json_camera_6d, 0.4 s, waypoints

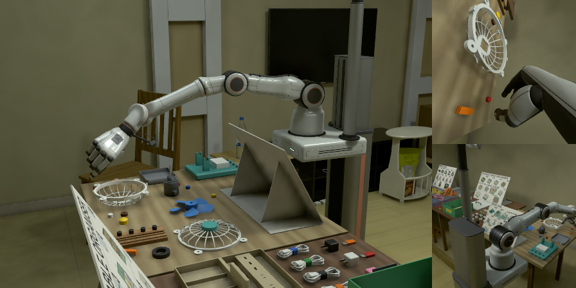R -475 115 1794, -63 72 30, -17 25 -95, 22, tips 21 36 177, 21 97 178, 9 62 106, -14 57 94, -30 56 84. Base. Camera 631, -1 -97 -26
{"arm": {"position": [-0.475, 0.115, 1.794], "rotation": [0.761, 0.648, 0.031, -0.174, 0.250, -0.953], "gripper": 0.022, "thumb": [0.021, 0.036, 0.177], "index": [0.021, 0.097, 0.178], "middle": [0.009, 0.062, 0.106], "ring": [-0.014, 0.057, 0.094], "little": [-0.030, 0.056, 0.084]}, "base": [0.000, 0.000, 0.000]}

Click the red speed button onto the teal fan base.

{"arm": {"position": [-0.474, 0.118, 1.796], "rotation": [0.761, 0.648, 0.031, -0.174, 0.250, -0.953], "gripper": 0.022, "thumb": [0.021, 0.036, 0.177], "index": [0.022, 0.098, 0.178], "middle": [0.009, 0.062, 0.106], "ring": [-0.014, 0.057, 0.094], "little": [-0.030, 0.056, 0.084]}, "base": [0.000, 0.000, 0.000]}
